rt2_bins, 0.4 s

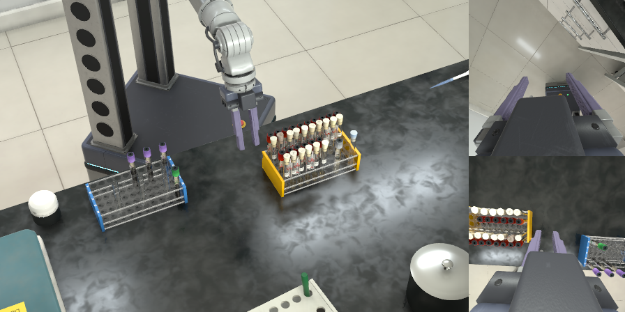R 517 -667 152, 18 -18 -97, -72 -69 -1, 23. L 793 170 145, 0 0 -100, 0 -100 0, 80. Camera 930 -1725 1284, -27 64 -72, 93 36 -2

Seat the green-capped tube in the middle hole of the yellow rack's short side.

0 68 86 125 140 139 131 181 128 128 128 128 128 128 0
